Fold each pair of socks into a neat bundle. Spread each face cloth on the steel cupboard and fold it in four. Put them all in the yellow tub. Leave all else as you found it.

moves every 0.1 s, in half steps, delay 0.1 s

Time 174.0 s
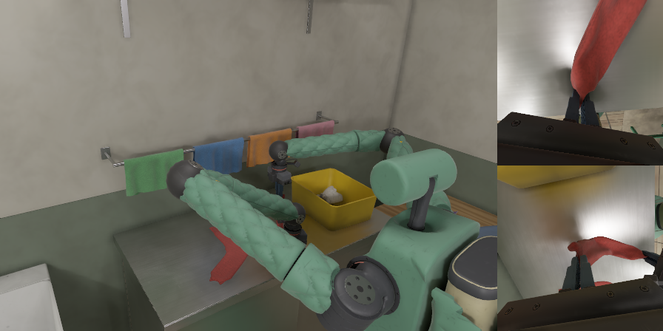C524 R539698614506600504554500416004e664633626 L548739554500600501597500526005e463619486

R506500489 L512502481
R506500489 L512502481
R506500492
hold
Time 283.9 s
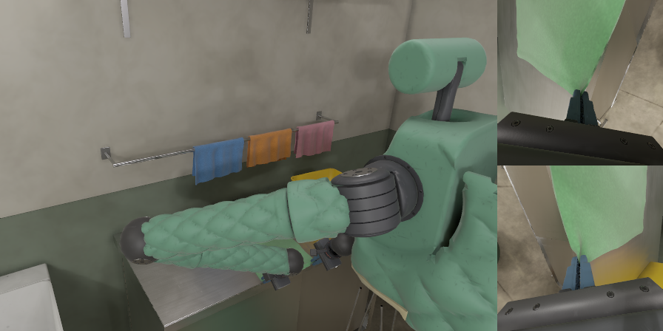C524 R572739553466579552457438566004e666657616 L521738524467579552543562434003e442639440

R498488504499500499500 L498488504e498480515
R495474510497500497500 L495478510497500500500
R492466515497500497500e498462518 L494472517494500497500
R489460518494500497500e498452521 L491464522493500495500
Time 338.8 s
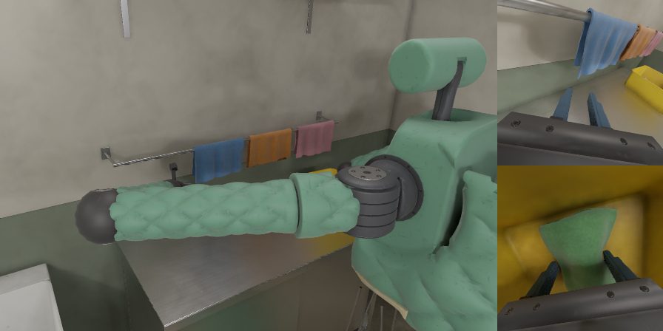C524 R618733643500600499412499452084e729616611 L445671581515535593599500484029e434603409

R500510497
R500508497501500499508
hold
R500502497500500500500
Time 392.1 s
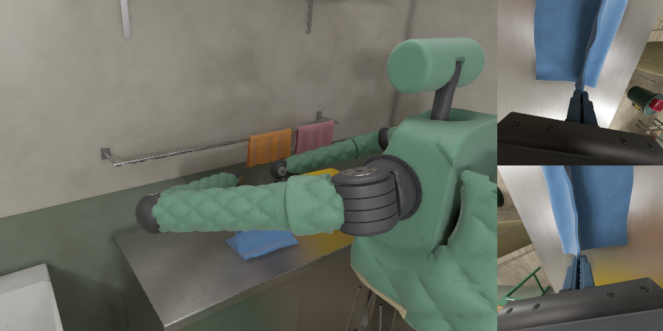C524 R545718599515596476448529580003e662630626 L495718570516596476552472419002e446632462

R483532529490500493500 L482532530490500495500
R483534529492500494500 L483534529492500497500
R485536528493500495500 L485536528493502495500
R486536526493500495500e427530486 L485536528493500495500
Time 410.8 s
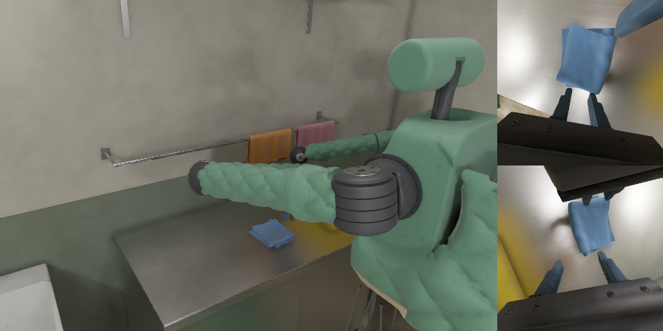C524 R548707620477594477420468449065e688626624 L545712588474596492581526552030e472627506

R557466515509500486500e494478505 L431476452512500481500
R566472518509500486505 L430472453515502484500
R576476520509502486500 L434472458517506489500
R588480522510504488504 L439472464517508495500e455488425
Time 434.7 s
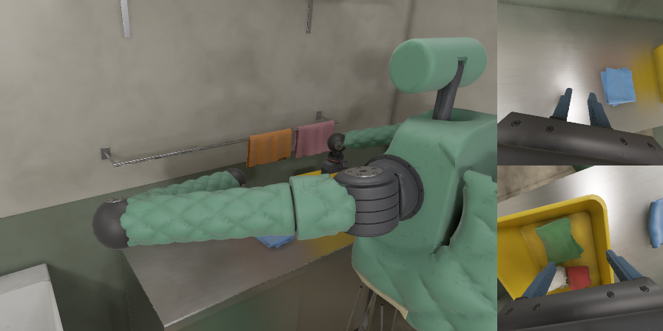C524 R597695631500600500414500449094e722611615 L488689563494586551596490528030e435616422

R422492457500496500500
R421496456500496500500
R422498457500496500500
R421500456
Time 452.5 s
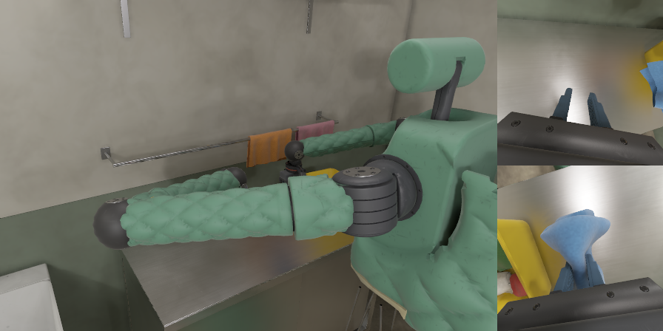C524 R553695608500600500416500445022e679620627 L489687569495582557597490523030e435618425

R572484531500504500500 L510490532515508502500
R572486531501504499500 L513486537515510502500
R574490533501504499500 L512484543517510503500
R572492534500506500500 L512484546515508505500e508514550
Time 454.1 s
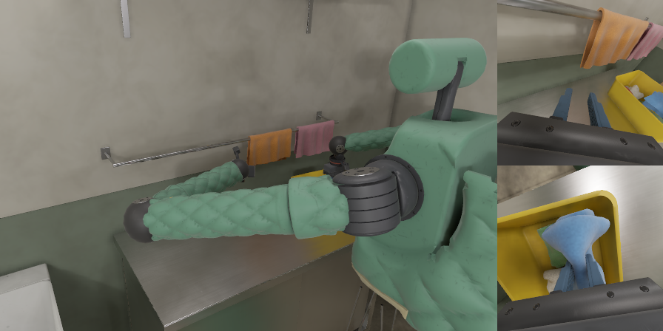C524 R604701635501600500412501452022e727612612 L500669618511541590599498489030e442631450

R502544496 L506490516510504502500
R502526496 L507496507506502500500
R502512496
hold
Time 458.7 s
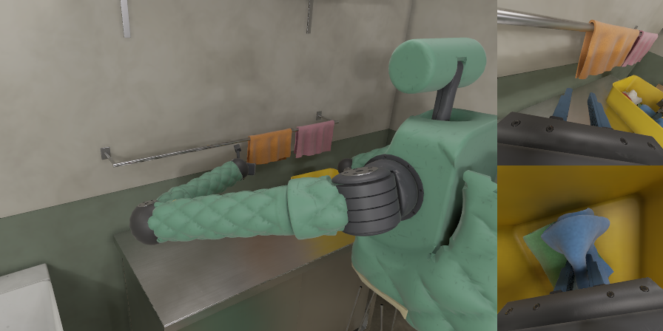C524 R619729643500600500412500452022e732617609 L501667623514535593599500485030e444635453

R508498500
R508500500500500500536
R508500500
R507498502500500500514
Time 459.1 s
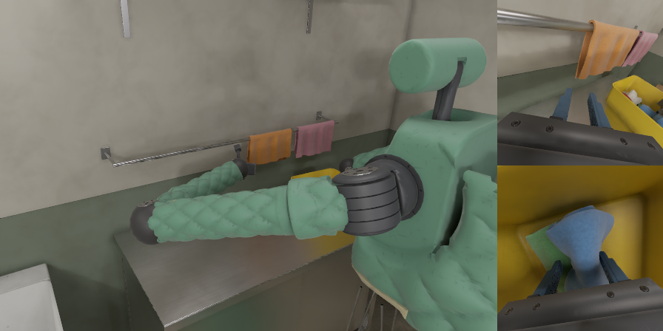C524 R621729644500600499413500451068e733617608 L501667623514535593599500485030e444635453

R506498500
R506498500500502500512
R508500500
R508500500501500499504
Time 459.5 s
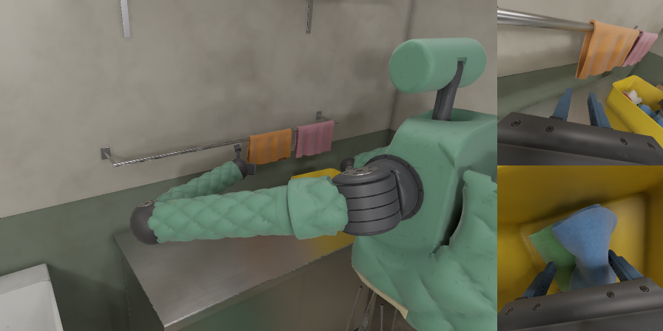C524 R622728645500600499412499452094e733616608 L501667623514535593599500485030e444635453

hold
hold
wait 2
R500490497
R500478497
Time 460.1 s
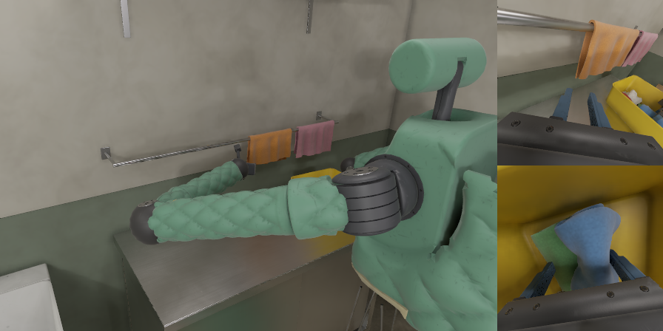C524 R622728645500600500412500452098e734616607 L501667623514535593599500485030e444635453

R501460499
R503446497500500500495
R500436497e481488515
R500434497500500500487
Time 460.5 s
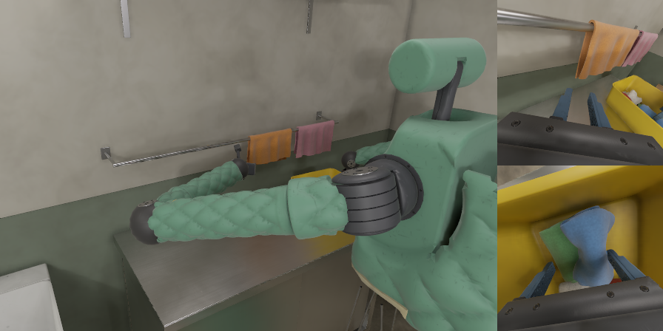C524 R622717645500600500412500452093e737612606 L501667623514535593599500485030e444635453

R497430500
R496434498500500500490
R494438500
R494440500
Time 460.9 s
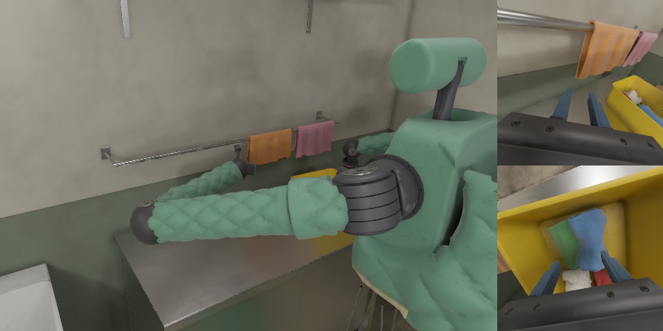C524 R622703646500600500412500452075e740608605 L501667623514535593599500485030e444635453

R496454498
R497470497
hold
R500496497
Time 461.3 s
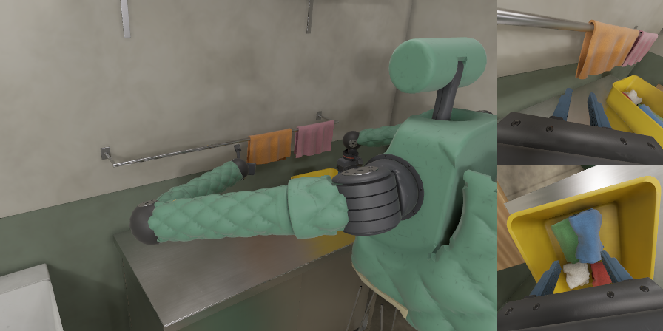C524 R621696646500600500412500452075e741607604 L501667623514535593599500485030e444635453

hold
R500500497
hold
R500504497
R499508496
R499514496
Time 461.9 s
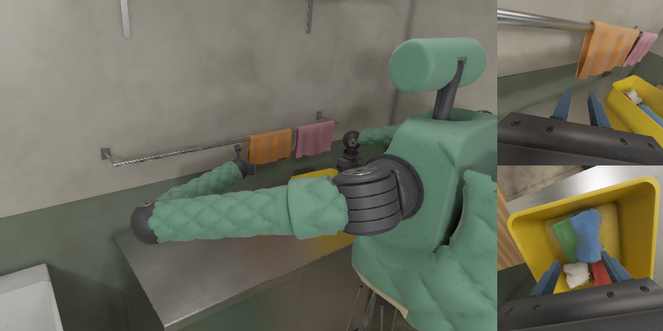C524 R621696646500600500412500452075e740607604 L501667623514535593599500485030e444635453

R499522496500500500497
R499530496
R497538494
R496544496
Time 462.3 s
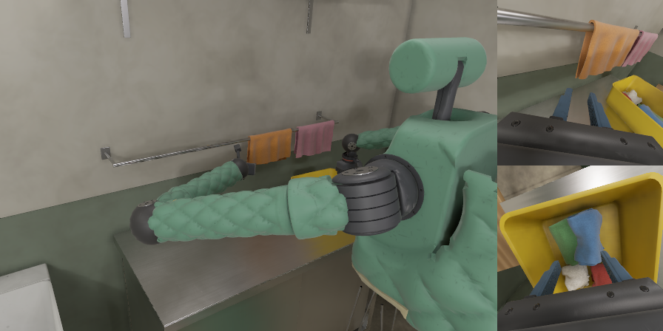C524 R620701646500600500412500452072e739609605 L501667623514535593599500485030e444635453

R495546494501500501496
R496546493
R497548494500500500496e451526529
R499548496e446528530
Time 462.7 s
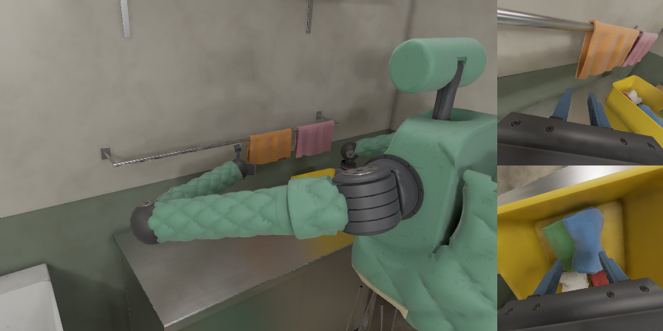C524 R619710645499600500412499452068e737611606 L501667623514535593599500485030e444635453

R499546496e448528529
R497546494
R497548497
R499544496
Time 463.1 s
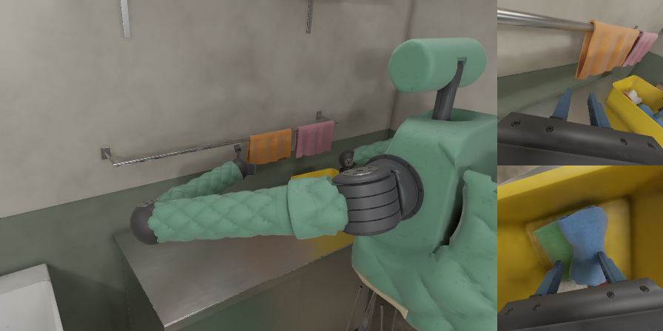C524 R619722645500600499412499452064e733615608 L501667623514535593599500485030e444635453

R499540496
R499532496
R502526496
R502518496
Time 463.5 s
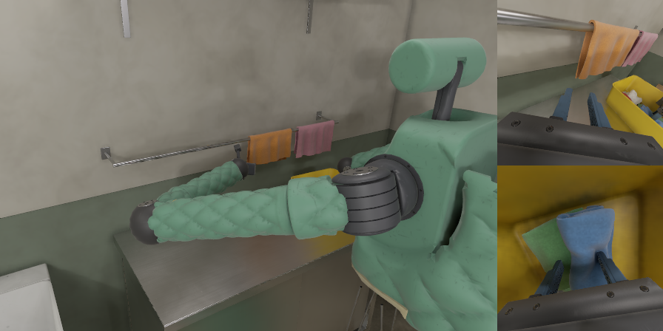C524 R618729644500600499412499452064e731617609 L501667623514535593599500485030e444635453

R501512499
hold
R503504497
hold
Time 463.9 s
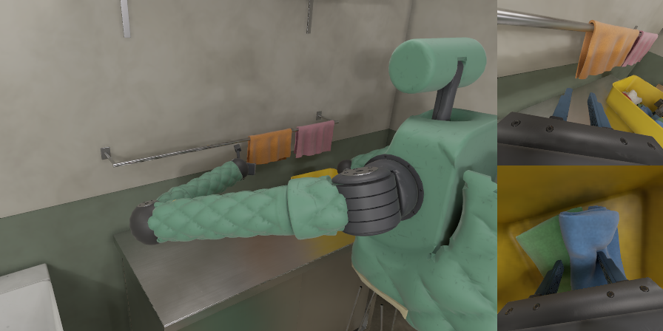C524 R618731644499600499412499452064e730618609 L501667623514535593599500485030e444635453

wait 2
R502504496501500499496
R499502496
R497502494
R497502494501500499496
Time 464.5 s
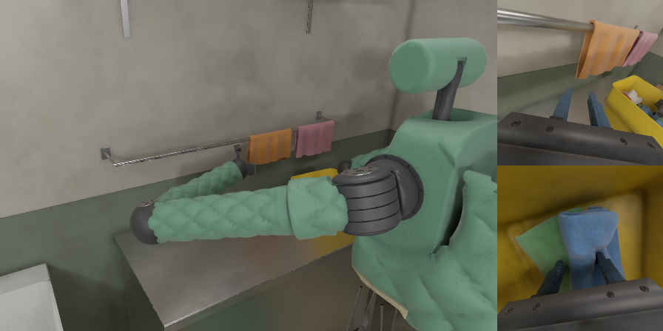C524 R618731644499600500412499452060e730618609 L501667623514535593599500485030e444635453

hold
R499502496499500499496
R497502494
R497502494501500499496
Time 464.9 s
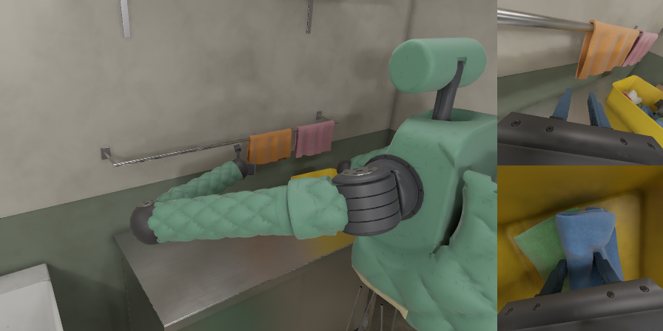C524 R617731644499600499412499452052e730618610 L501667623514535593599500485030e444635453

R497502494501500499500
R497502494500500500496
R497500494
R500500494501500499496
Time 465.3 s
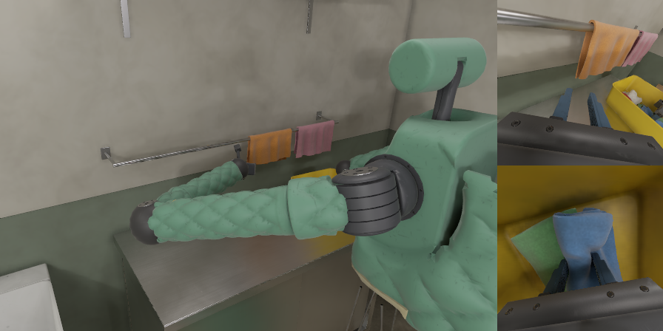C524 R616731643499600500412499452045e729618610 L501667623514535593599500485030e444635453

hold
R502502496499500499496
hold
R500502497501500499496
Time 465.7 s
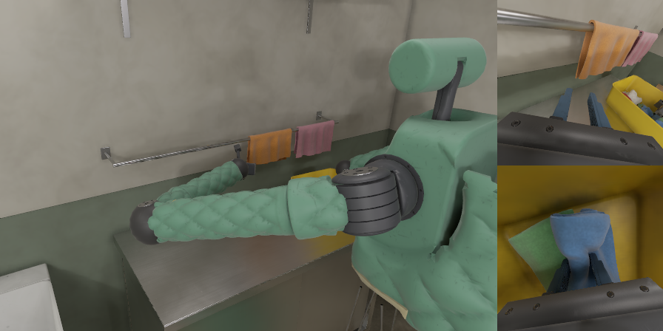C524 R616731643499600500412499452037e729618610 L501667623514535593599500485030e444635453

R500502497501500499500
R502500496500500500496
hold
R500502497500500500496
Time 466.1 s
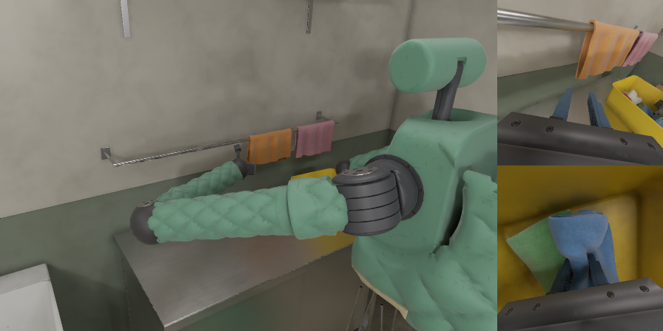C524 R616731643499600500412499452030e729619610 L501667623514535593599500485030e444635453

R500502497
R500502497501500499496
hold
R502496496500500500496
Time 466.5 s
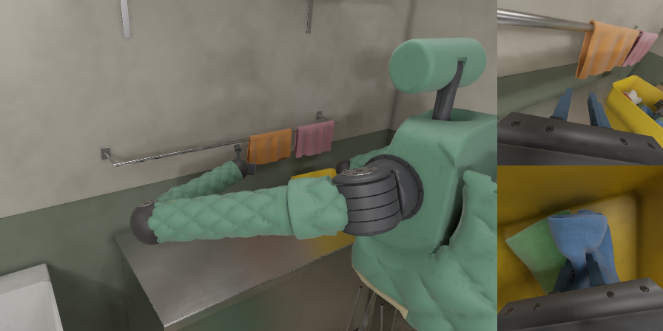C524 R616731643499600500412499452024e729619610 L501667623514535593599500485030e444635453

R502490496
R503478494501500499496
R504466496
R506458497499502499496
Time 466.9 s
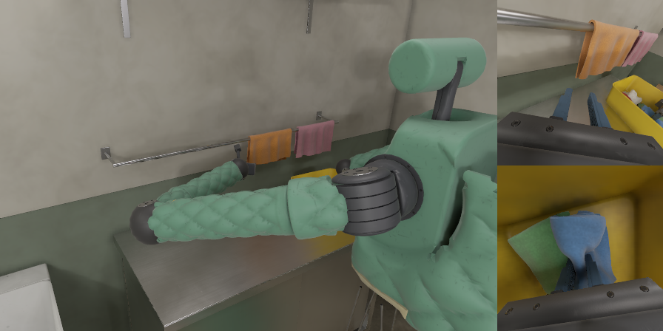C524 R616727643500600500412500452020e731617609 L501667623514535593599500485030e444635453

R506456497499502499500
R506456497501500499496
R507456499
R510456502500500500496
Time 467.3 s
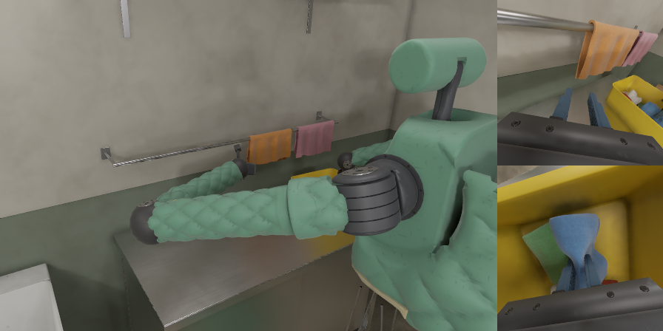C524 R618718643501600501412501452017e734614608 L501667623514535593599500485030e444635453

R513458502
R515460505500500500505e480498513
R518460508e478494515
R521462508
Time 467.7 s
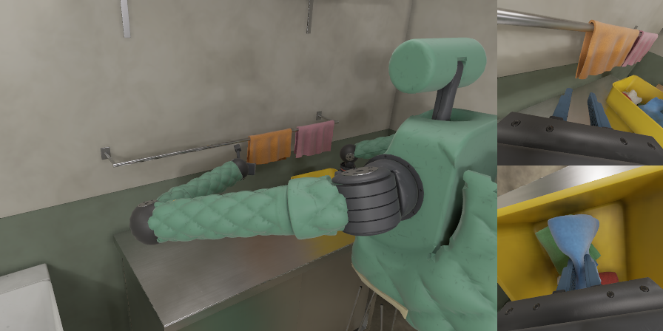C524 R620710644500600501412501452016e737611606 L501667623514535593599500485030e444635453

R520464506
R515472505
R511482503
R506492500
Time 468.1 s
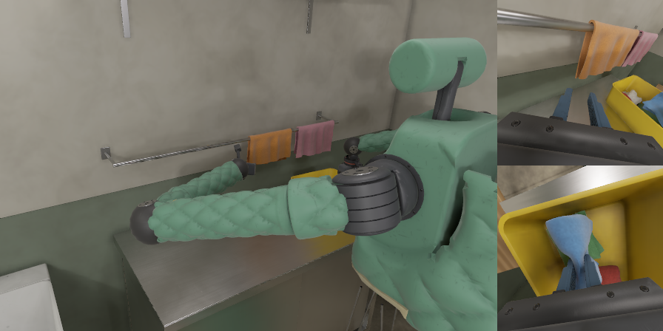C524 R624703646500600501412501452016e741608604 L501667623514535593599500485030e444635453

hold
hold
hold
hold
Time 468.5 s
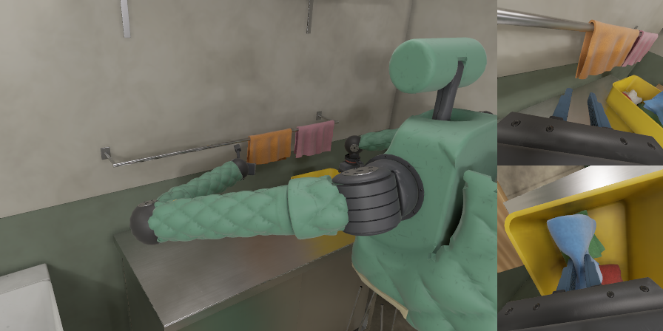C524 R624702647501600501412501452016e741607604 L501667623514535593599500485030e444635453

hold
hold
hold
hold
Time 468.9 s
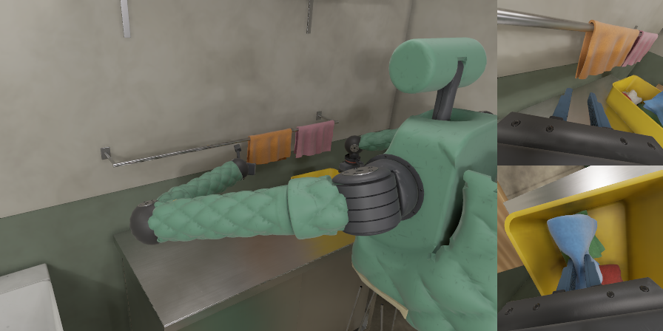C524 R624702647501600501412501452016e742607604 L501667623514535593599500485030e444635453

hold
hold
hold
hold
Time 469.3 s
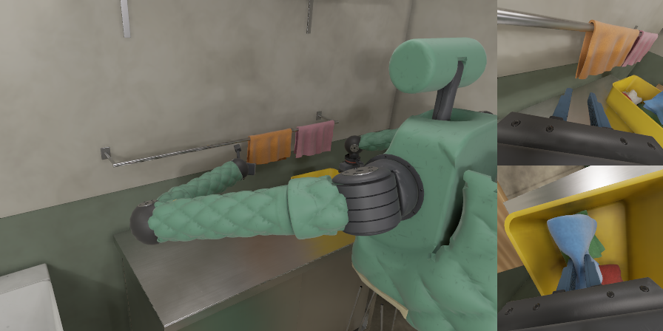C524 R624702647501600501412501452016e741607604 L501667623514535593599500485030e444635453

R500498497500506500500
R499498496500512500500
R497496494499520501500
R497494494499530501500
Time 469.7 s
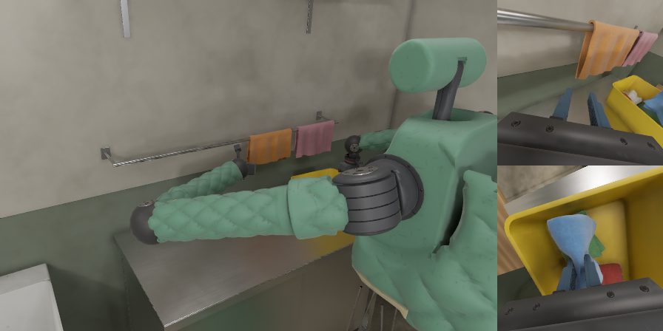C524 R624701646501600500410501457016e741607604 L501667623514535593599500485030e444635453

R499492496500536500500
R496492496500538500500
R496492496500538500500
R499494496500538500500
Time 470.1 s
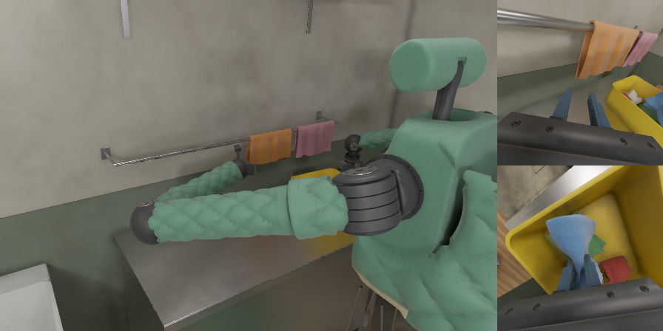C524 R623700646500600500402500479016e741608604 L501667623514535593599500485030e444635453

R499494496500538500500
R499494496500538500500
R500494497500538500500
R500494497500538500500
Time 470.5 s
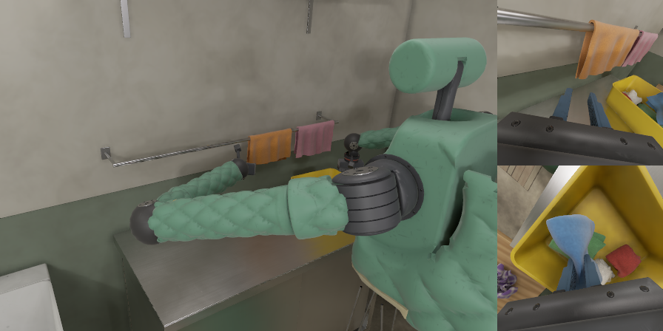C524 R623699646500600499400500506016e741608604 L501667623514535593599500485030e444635453

R500496497500538500500
R500498497500538500500
R500498497500540500500e464510525
R500498497503538500505
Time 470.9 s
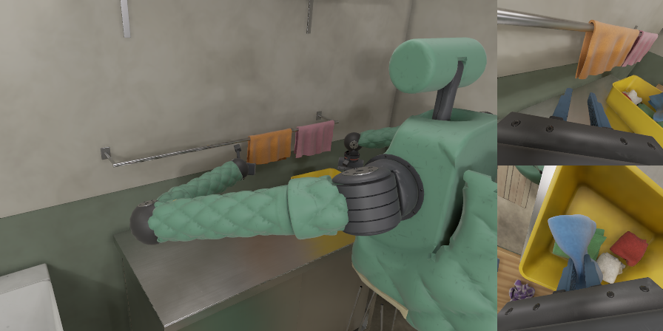C524 R623698646500600499406500533015e742608603 L501667623514535593599500485030e444635453

R500498497501538499500
R502500496500538500500
R503500497500538500500
R504500499500538500500
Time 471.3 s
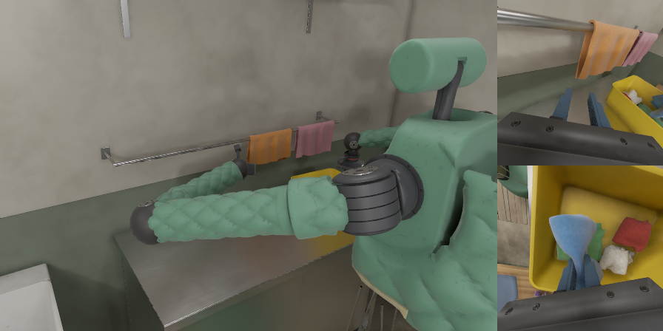C524 R623698646500600500421500561015e742607603 L501667623514535593599500485030e444635453

R504498499499538499500
R504498499499538499500
R504500499500538497500
R506500500501540499500
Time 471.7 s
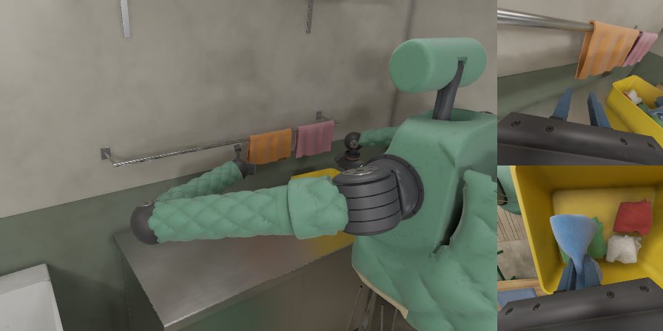C524 R624698646501600498438502578015e742608603 L501667623514535593599500485030e444635453

R506500500500540500500
R506500500499538499500
R506500500500538497500
R508500500501538499500e465510524
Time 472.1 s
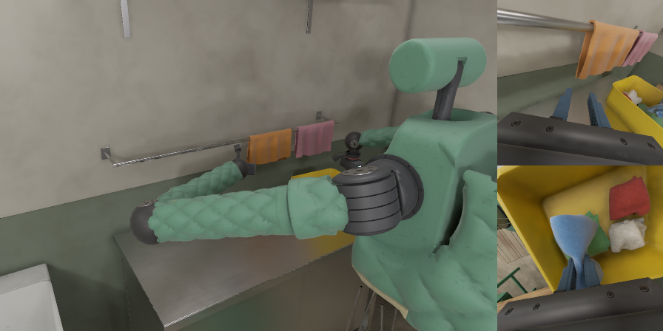C524 R625698647502600498465503594015e742608603 L501667623514535593599500485030e444635453

R508500500500538500500
R507498502499538499500
R507500502500538497500
R508500500500538497500
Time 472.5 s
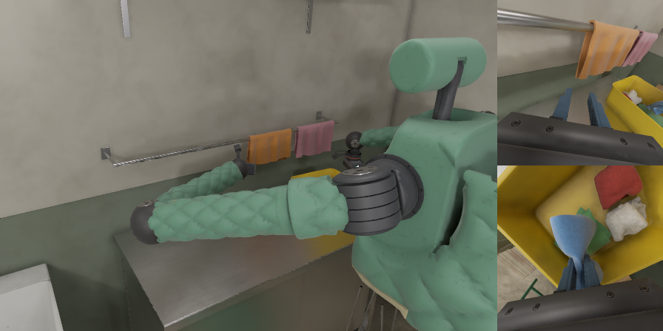C524 R626698648502600497492503600014e743607603 L501667623514535593599500485030e444635453

R508500500500540497500
R508500500500538497500
R508502500500538497500
R508504500500538497500
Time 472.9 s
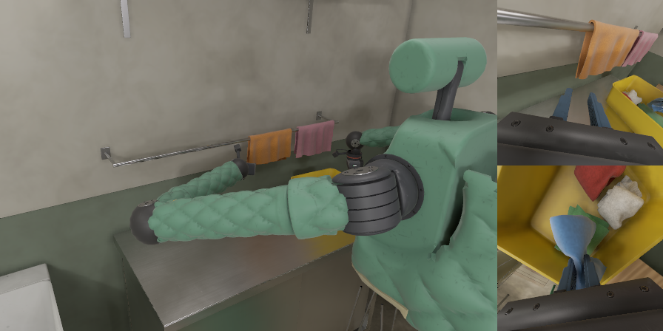C524 R628698648503600496520503598014e743607602 L501667623514535593599500485030e444635453

R507506502499540496500
R508506503499540496500
R510506502500538497500
R510508502502538496500
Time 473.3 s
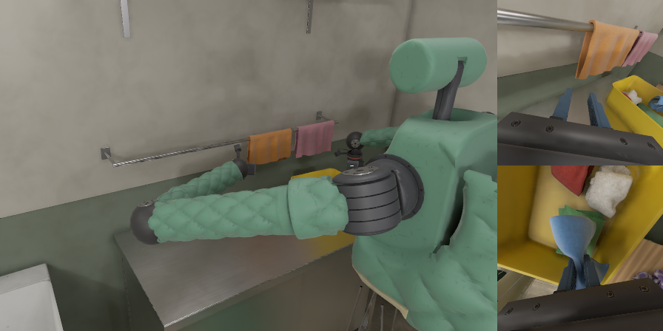C524 R629699649504600494544503590014e743608603 L501667623514535593599500485030e444635453

R510508502502538496500
R510508502499538496500e462514527
R510510502499538496500
R510510502500538497500
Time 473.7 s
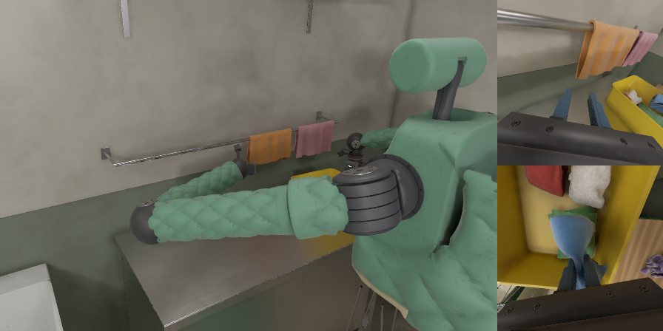C524 R631701650505600493567502575014e743608602 L501667623514535593599500485030e444635453

R510510502500536497500
R510508502500534497500
R508506500500526497500
R506504500500518497500
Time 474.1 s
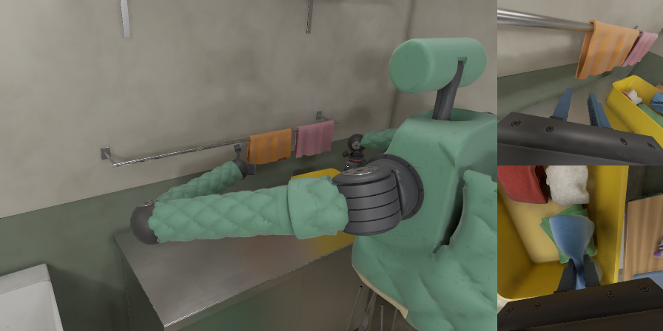C524 R633703651506599491584500555014e743608602 L501667623514535593599500485030e444635453

hold
hold
hold
hold
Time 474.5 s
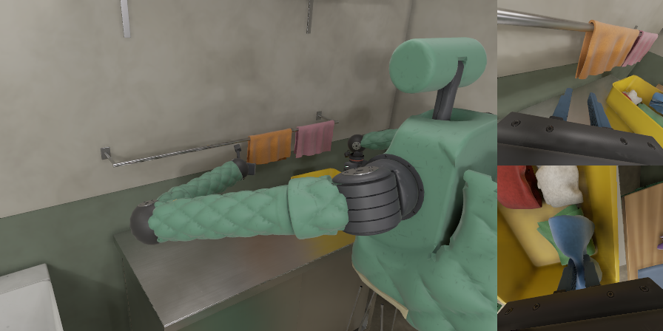C524 R634703652506599491588499548014e743608602 L501667623514535593599500485030e444635453

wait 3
R502500496
R502504496
R500510497
R497520497
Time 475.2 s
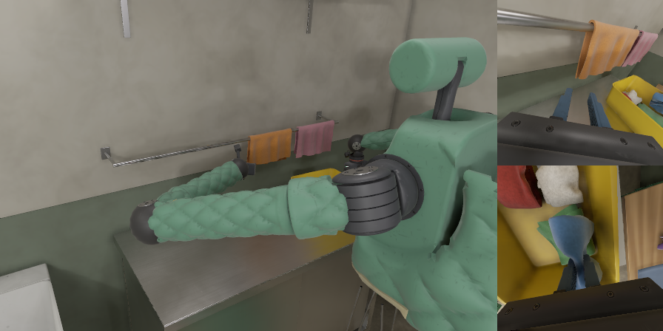C524 R634704652506599491587499548014e743609602 L501667623514535593599500485030e444635453

R494528497501502501500
R492530494
R488530492
R483530488
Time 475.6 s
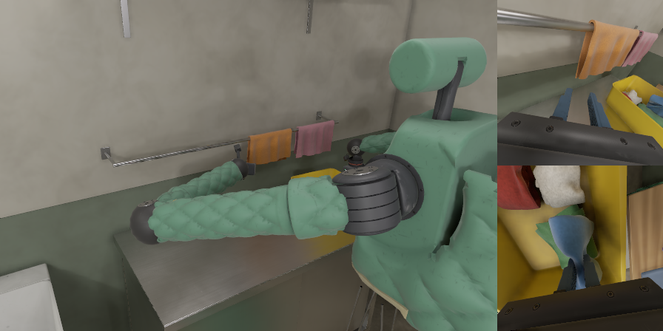C524 R633709652505599491588500548014e742610603 L501667623514535593599500485030e444635453

R481526488
R478522485
R474518483e441524536
R472516482
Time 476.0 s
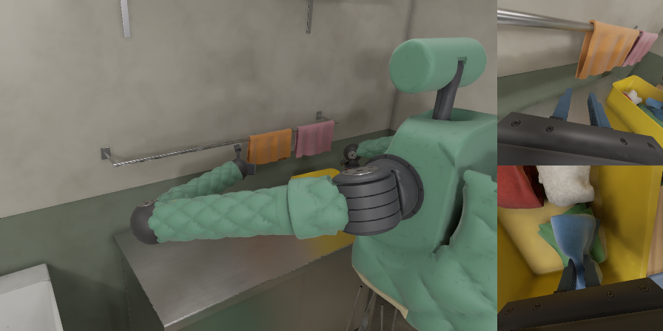C524 R628715650505599491588500548014e738613605 L501667623514535593599500485030e444635453

R474512483
R475518482
R477520484
R477520484
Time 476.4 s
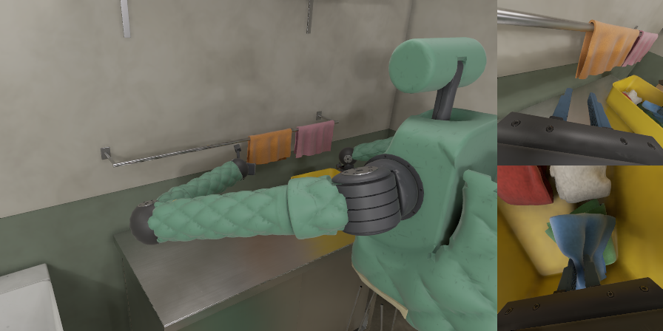C524 R623718646505599491588500548014e734615608 L501667623514535593599500485030e444635453

R475520485
R474520483
R475520485
R477520484
